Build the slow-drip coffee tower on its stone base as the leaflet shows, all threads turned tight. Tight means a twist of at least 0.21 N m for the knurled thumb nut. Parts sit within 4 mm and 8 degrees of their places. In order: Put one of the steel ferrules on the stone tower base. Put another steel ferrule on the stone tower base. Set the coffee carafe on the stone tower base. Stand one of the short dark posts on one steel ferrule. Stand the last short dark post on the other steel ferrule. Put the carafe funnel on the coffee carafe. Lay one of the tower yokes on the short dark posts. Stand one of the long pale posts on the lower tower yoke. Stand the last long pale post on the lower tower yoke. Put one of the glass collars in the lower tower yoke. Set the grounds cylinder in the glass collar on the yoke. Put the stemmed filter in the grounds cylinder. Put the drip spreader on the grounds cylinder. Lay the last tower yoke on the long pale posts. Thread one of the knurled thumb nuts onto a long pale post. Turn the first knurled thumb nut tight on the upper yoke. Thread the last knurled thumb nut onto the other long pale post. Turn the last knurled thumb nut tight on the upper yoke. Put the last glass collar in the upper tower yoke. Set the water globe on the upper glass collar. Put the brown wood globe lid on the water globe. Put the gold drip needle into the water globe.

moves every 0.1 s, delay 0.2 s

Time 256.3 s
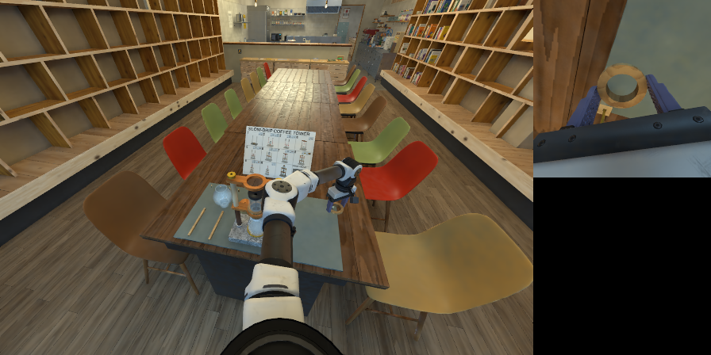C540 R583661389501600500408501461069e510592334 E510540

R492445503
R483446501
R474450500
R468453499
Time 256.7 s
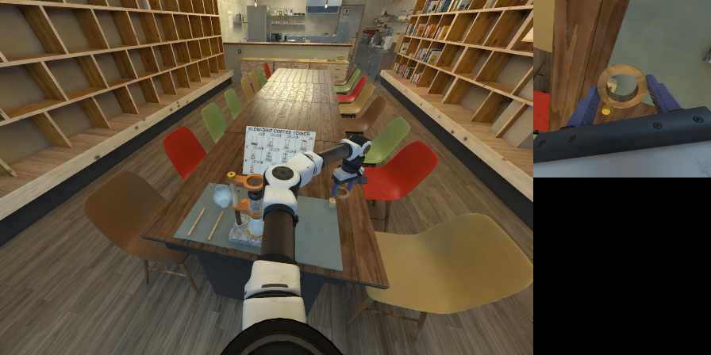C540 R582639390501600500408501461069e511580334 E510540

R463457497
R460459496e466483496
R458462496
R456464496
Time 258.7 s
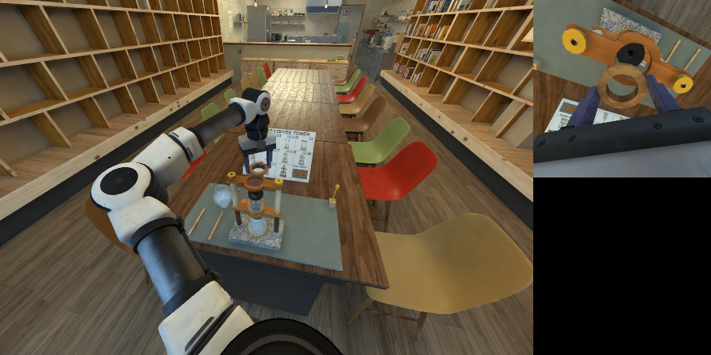C540 R496601380501600500408501461069e443559307 E510540

R496502492
R493504485
R492505482500499500500
R494506484
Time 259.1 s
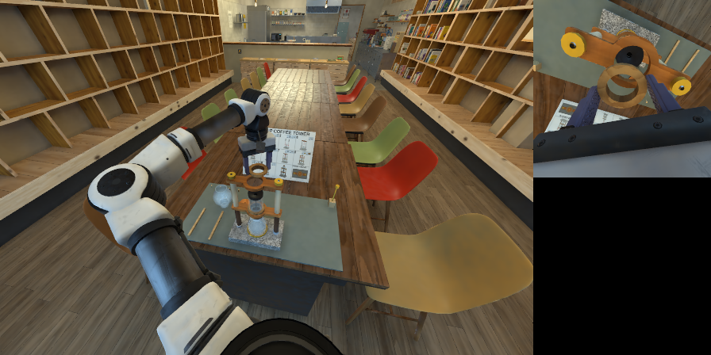C540 R495601377500600501408501461069e442559306 E510540

R496508490499500500500
R498508496
R500507500
R500507500
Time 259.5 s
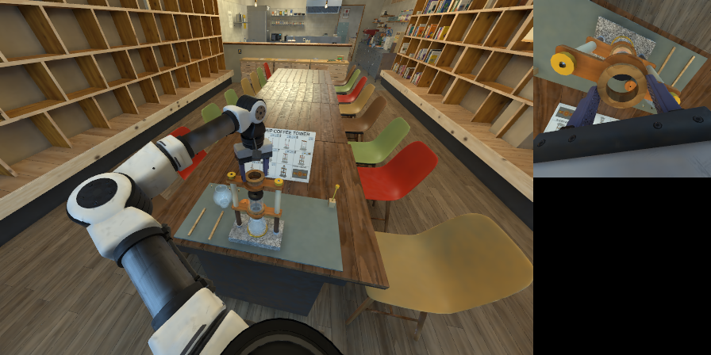C540 R492604372500600500408501460069e438561301 E510540

R500507500
R500507500
hold
R500502500
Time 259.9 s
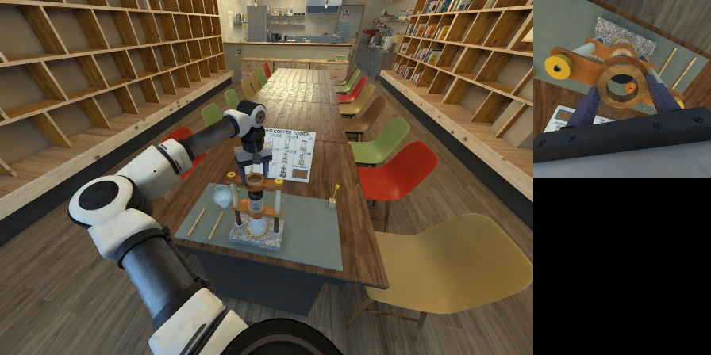C540 R492607372501600500408500461069e437562301 E510540

hold
hold
R500500500500500500512
hold
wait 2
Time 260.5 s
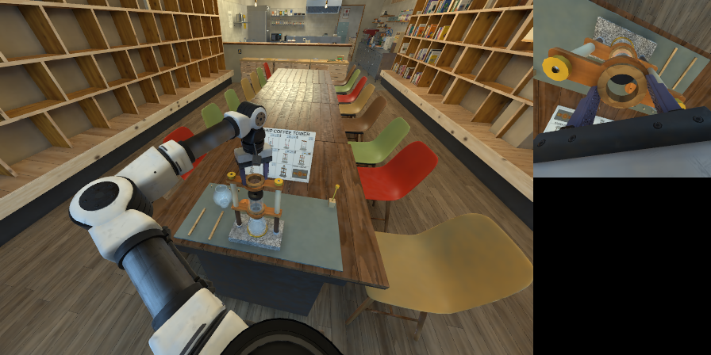C540 R492608372501600500408500461069e437563301 E510540

hold
hold
R499495501500499500500
R498486501500498500500
R493480505499494500495
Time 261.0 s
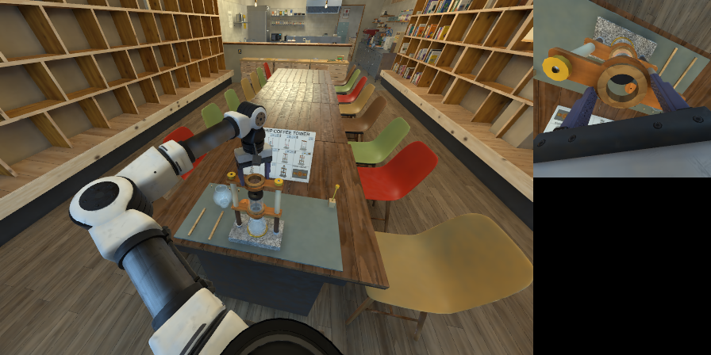C540 R492607372501600500408500460081e437563301 E510540

R484480511498489499500
R477484516497485498500
R474488519496482498500
R475491519496481498500
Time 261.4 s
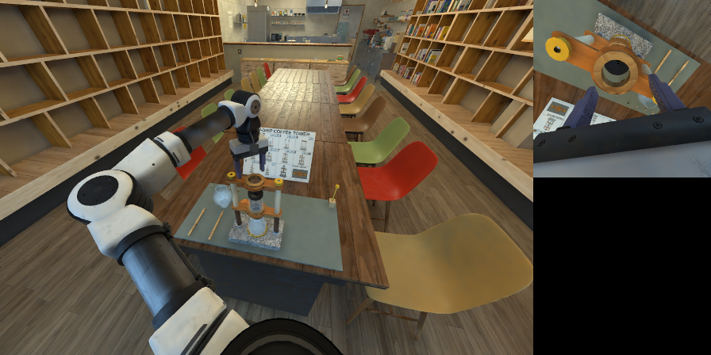C540 R488600375502600498413500451076e438560302 E510540

R475494519497481497500
R476497518498481497500
R477502517498481497500
R478505517498481497500
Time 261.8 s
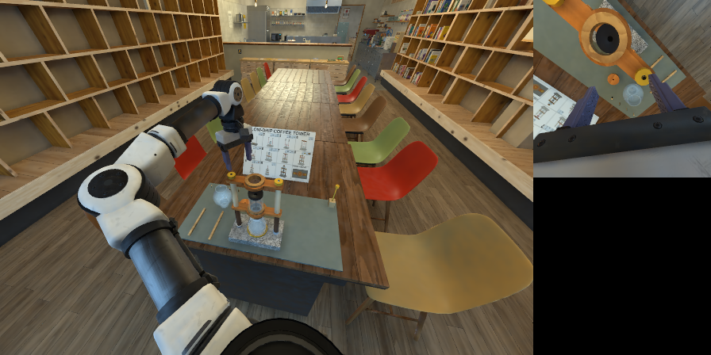C540 R478597383507600494429501429076e441558304 E510540

R479508517498481497500
R481510516498481497500
R482512515498481497500
R483514515499481497500
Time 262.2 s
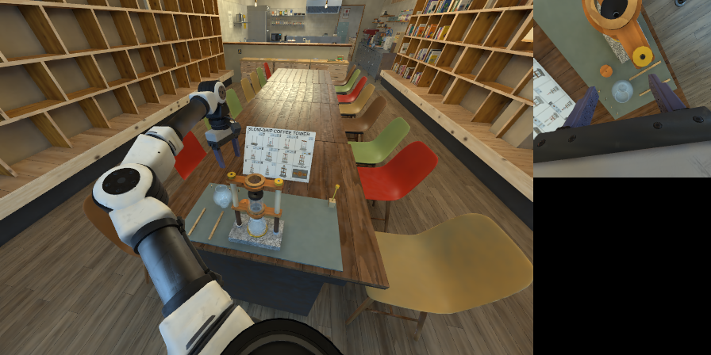C540 R469599390513599493451500413076e443560307 E510540

R484515515499482496500
R485517514499481496500
R486518513500481496500
R487519513500481497500
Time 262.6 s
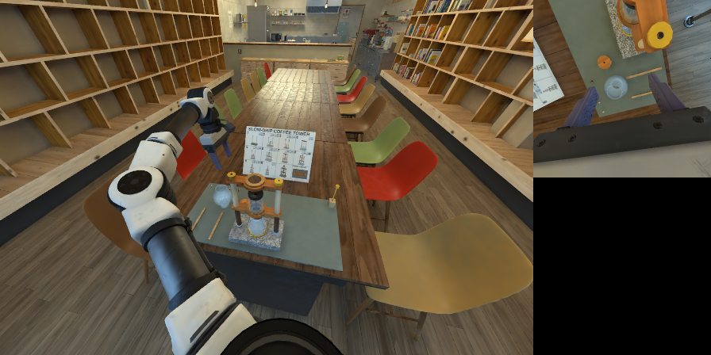C540 R462604396521598495475500403076e445564310 E510540

R487520513500481496500
R489522513500481496500
R490523512501481496500
R491523512501481496500
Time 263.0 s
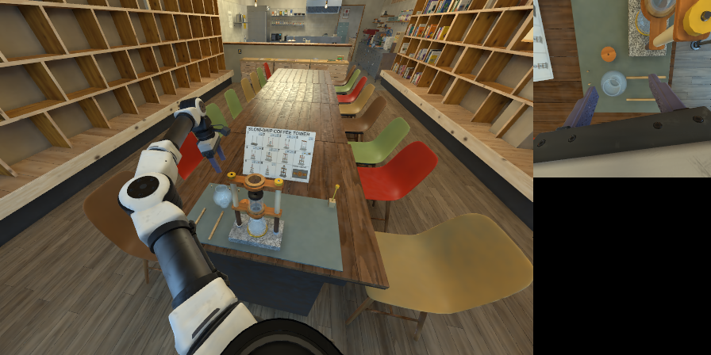C540 R457613402527596500503500400076e446569312 E510540

R491524511501481496500
R492526512502481496500
R493527511502481496500
R493528511502481496500
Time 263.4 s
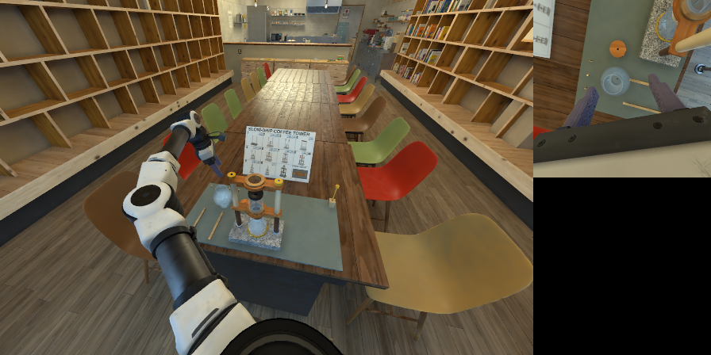C540 R453622406531595509529499404076e445575312 E510540

R493529511502481497500
R493532512503482497500
R494534512503482497500
R495532510503483497500
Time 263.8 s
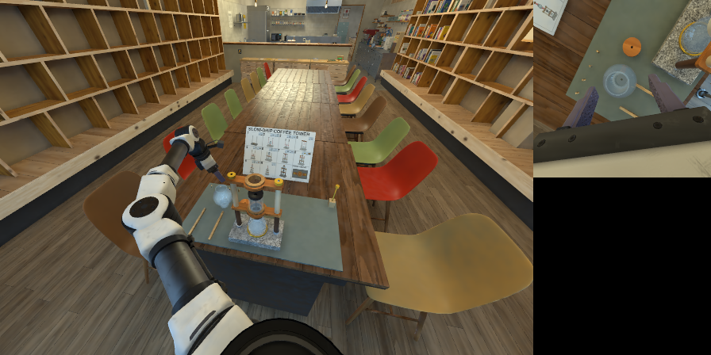C540 R450634411532593520554499416076e442582310 E510540

R496527508502487498500
R497518505502492499500
R499508503
hold
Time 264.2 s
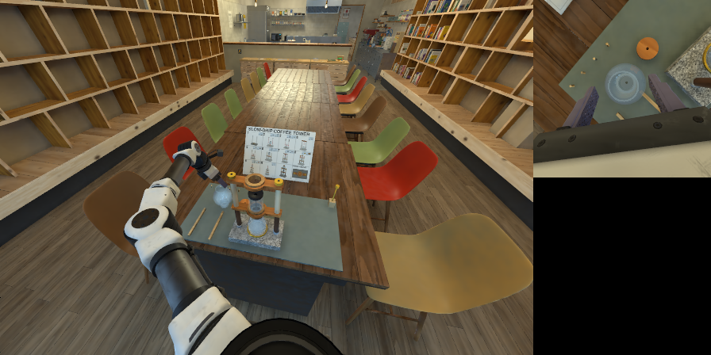C540 R448646415530591529570499429076e441589308 E510540

R500500500500500500500
hold
R500504500
R501511500
R501517500
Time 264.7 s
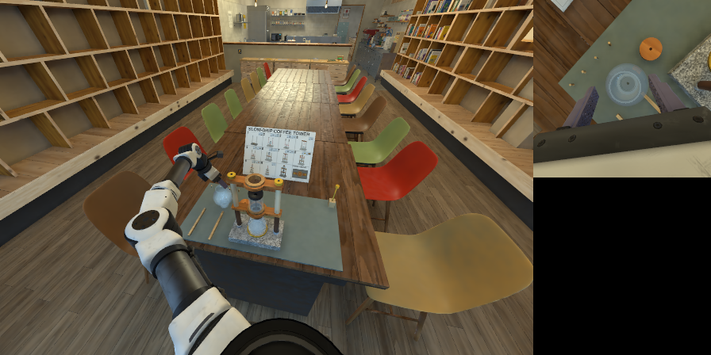C540 R448648415530590530572500430076e441590307 E510540

R500520500
R500518500
R500515500
R500509500
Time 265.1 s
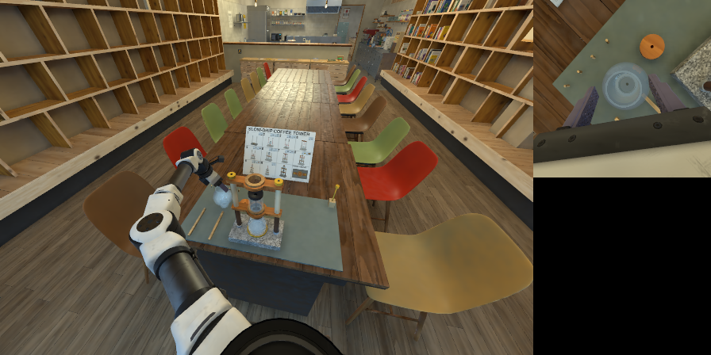C540 R448654415530590530572500430076e441593308 E510540

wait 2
R500500500500500500460
R500500500500500500460
R500500500500500500460
hold
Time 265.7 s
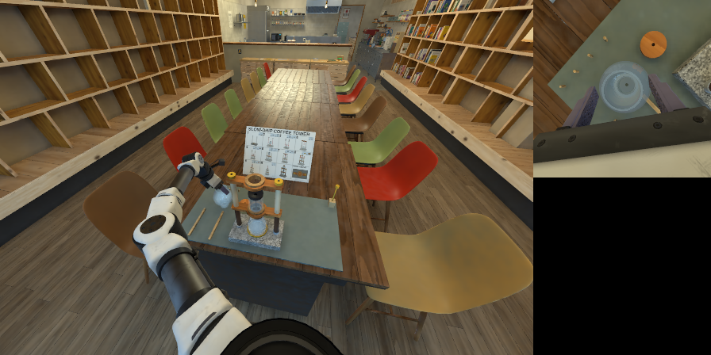C540 R448658415530590530572500430076e442595308 E510540

R499500500500500500460
R500500500500500500460
R500498500500500500490
R501489500500500500490
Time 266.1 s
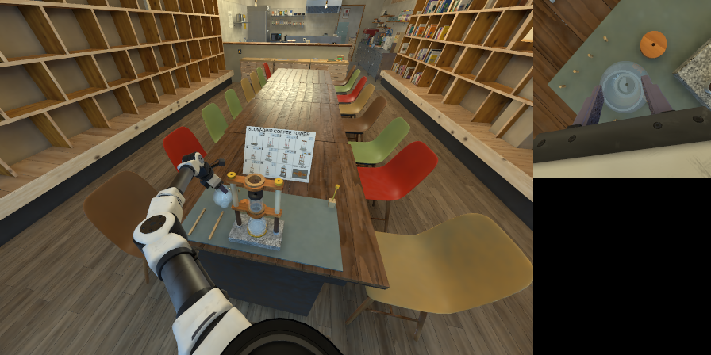C540 R448658415530590530572500430056e442595308 E510540

R502476500500500500490
R506460500
R511449500
R515444500
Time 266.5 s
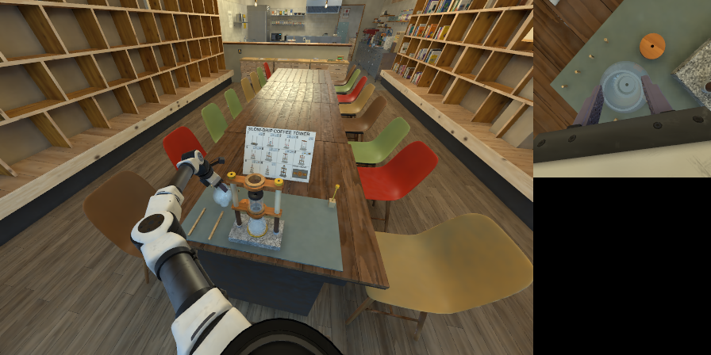C540 R449654415530591530572500430056e441593308 E510540

R517444499
R517445498
R517445496
R518445493
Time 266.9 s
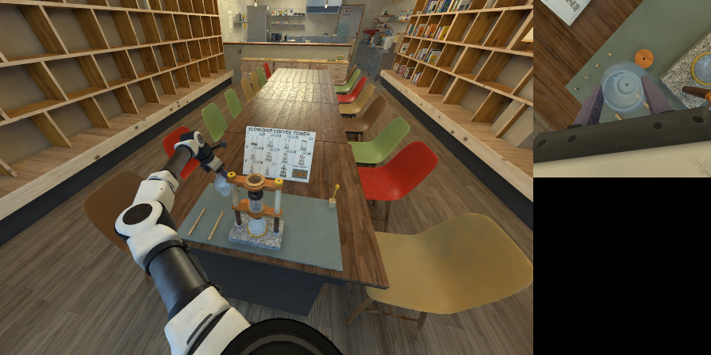C540 R454632415530591530572500430056e439582307 E510540

R519445491500501499500
R519446488500503500500
R520447486500505500500
R521448483500507500500
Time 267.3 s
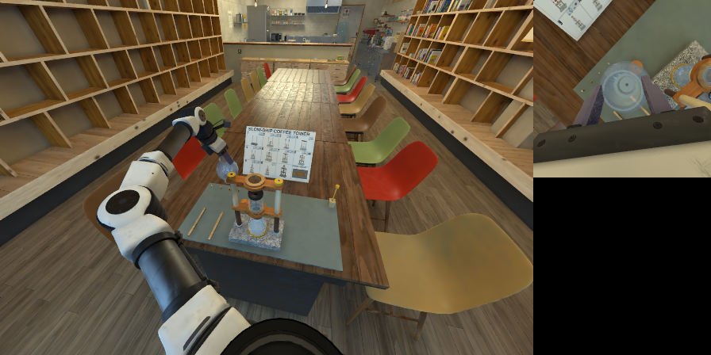C540 R462610413530590530571500430056e439571305 E510540

R521449481500507499500
R521451478500507500500
R520453473500507500500
R520459465500508500500
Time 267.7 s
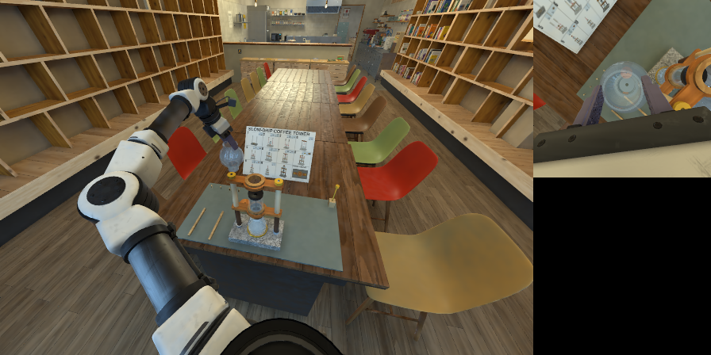C540 R470589406533590528565500424056e439560303 E510540

R518468458500507499500
R514482452500506499500
R511494449499506500500
R507503456499505500500e481501468
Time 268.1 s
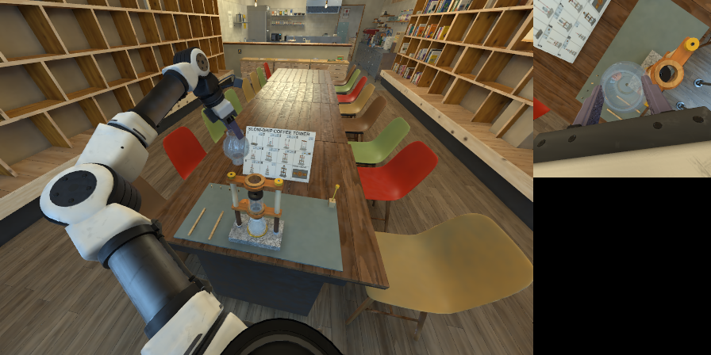C540 R478572392535590524557500418056e436553296 E510540

R503507467e485503475
R501505482500502499500e491503485
hold
hold
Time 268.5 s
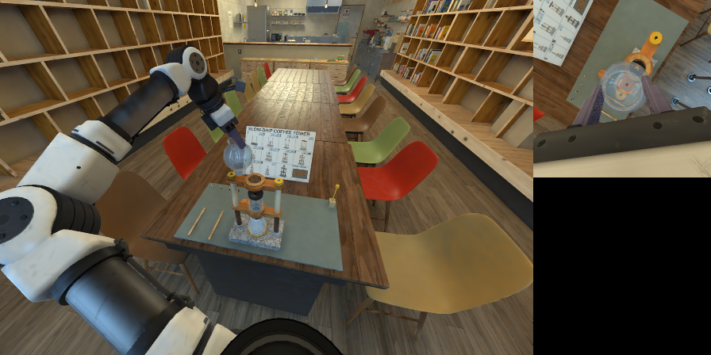C540 R481571375536591522552500415056e429552283 E510540

hold
hold
hold
R508501500
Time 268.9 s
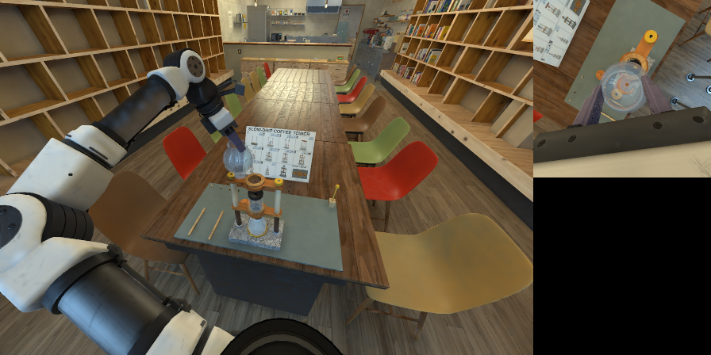C540 R481572373537590522551500414056e428553282 E510540

R517502500
R522502500
R522502500
R520503500
R517505500
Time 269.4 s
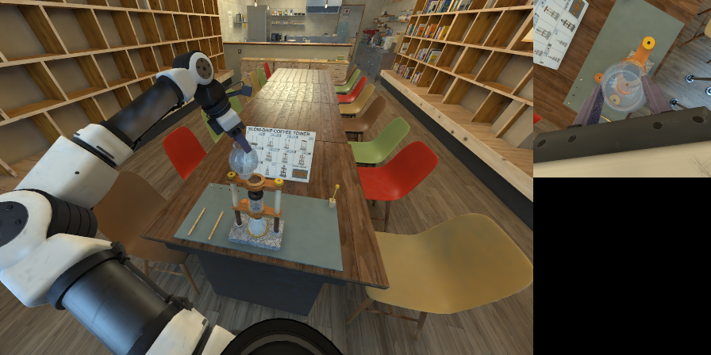C540 R486573373537590522551500414056e429552283 E510540

R511506500
R504506500
R500507500
R499509500
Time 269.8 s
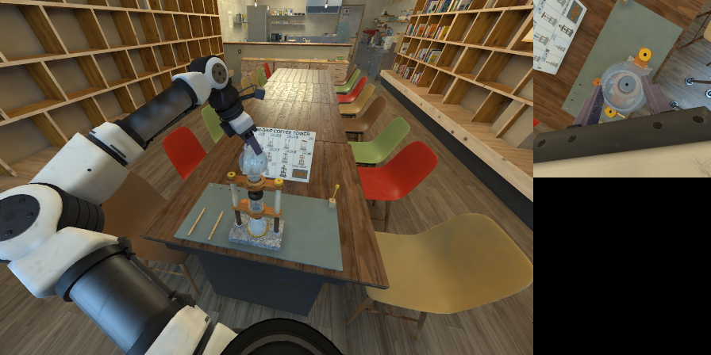C540 R494575373537590522551500414056e430552285 E510540

R500512500
R500515500
R499514500
R499510499
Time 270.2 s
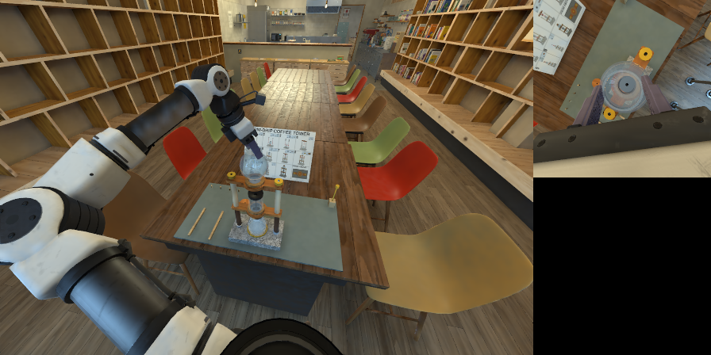C540 R494579373537590522551500414056e429554285 E510540

R500504499
hold
R500500500499500500500
hold
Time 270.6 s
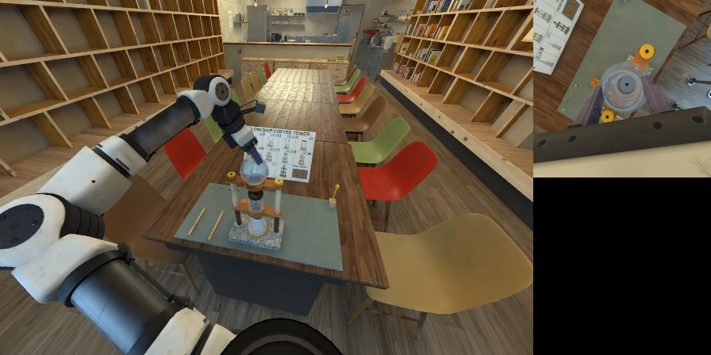C540 R493583373537590522551500414056e428556285 E510540

hold
R500500500500500500513
hold
hold
hold
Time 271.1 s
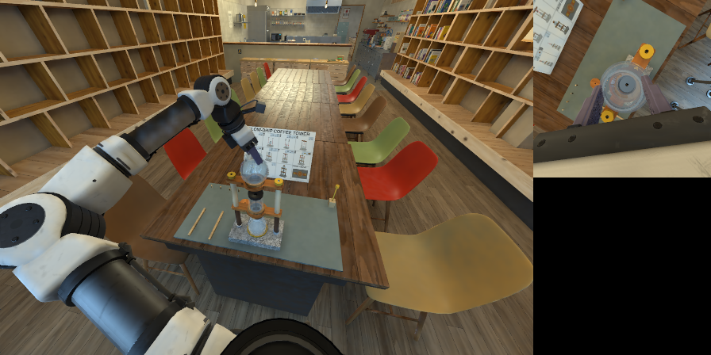C540 R494583373537590521551499414056e428556285 E510540

hold
hold
R500499500
R500490500
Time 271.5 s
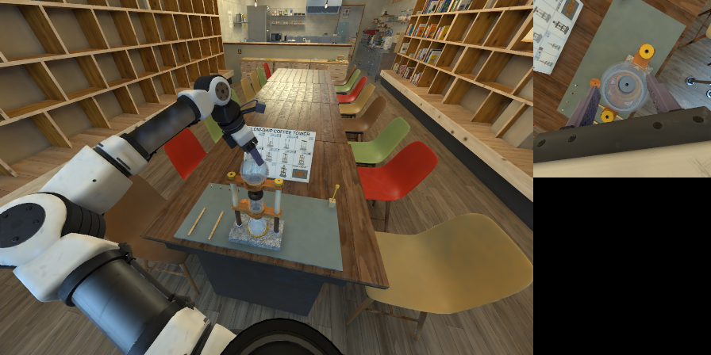C540 R493583373537590521551499414069e428556285 E510540

R500480503500500500507
R498479513501500500500
R495484526501499499500
R492490539501499498500
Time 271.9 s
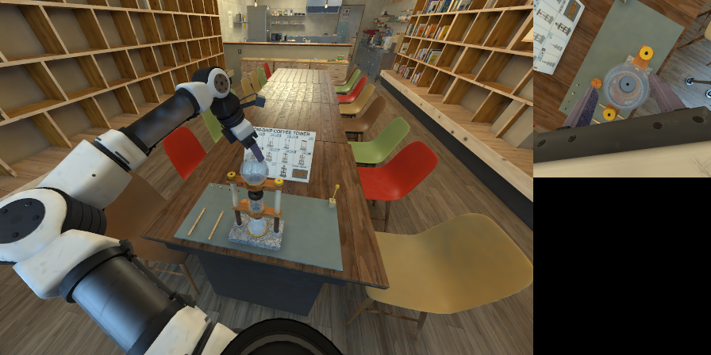C540 R494578374537590521551499414076e429555286 E510540

R490496547502499497500
R489507548502498497500
R487520543502498497500
R487533537503498497500
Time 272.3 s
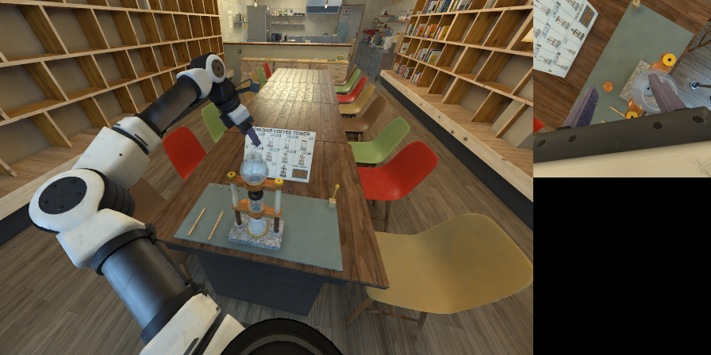C540 R490575390540589523552499415076e435554295 E510540

R487543531504498497500
R488549525503498496500
R488552520503498496500
R490554516503498496500
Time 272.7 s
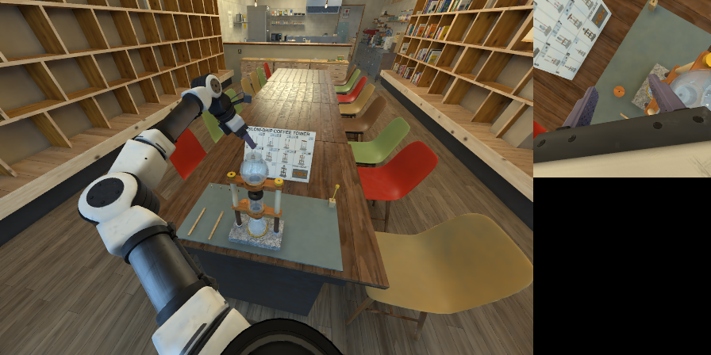C540 R485589404543586527554499416076e439562303 E510540

R491555512503497496500
R492554510503497496500
R492555508504498496500
R493555507504498496500
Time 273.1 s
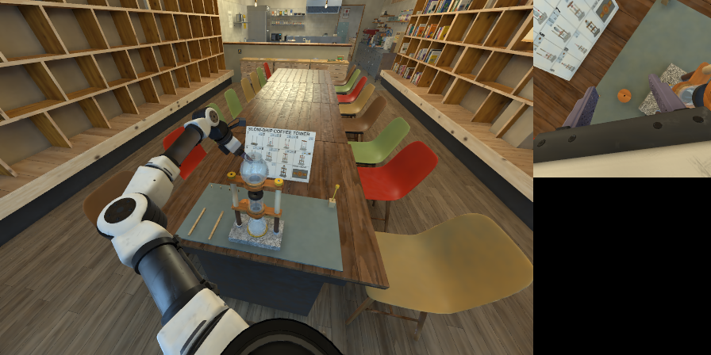C540 R481611411547582531557499418076e437576304 E510540

R494556505503498496500
R495555504503498496500
R495555504503498497500
R495555503503498497500
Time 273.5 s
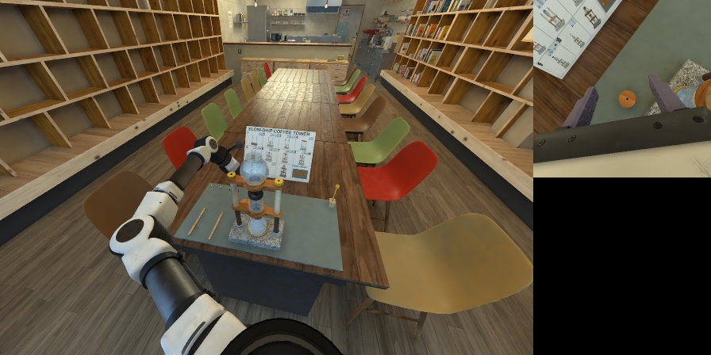C540 R478634414551578536559499419076e436591302 E510540

R496555503502498497500
R495556502502498497500
R496554501502499497500
R497544500502499498500
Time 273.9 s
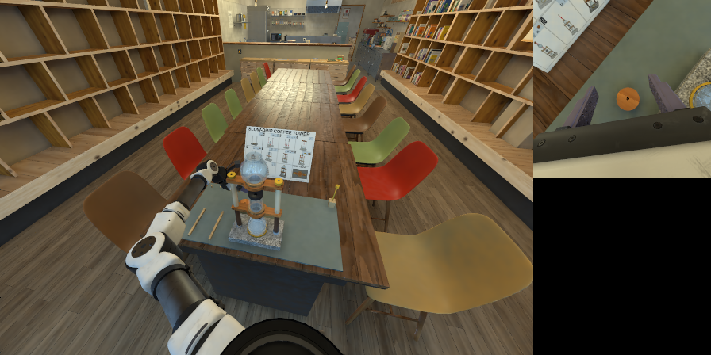C540 R476656415554574540561499421076e438605301 E510540

R498531500
R498516500
R499506500
hold
